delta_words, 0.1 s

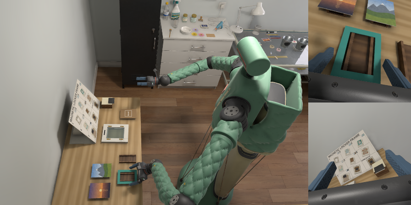R -29 1347 1440, -100 0 -10, -9 39 92, 110. L -42 1580 759, -76 65 -4, -5 0 100, 110. Camera 1609, 5 74 67, 100 -7 0

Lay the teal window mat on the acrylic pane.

R right 0 tipaway 0 L right 0 tipaway 0 close 15
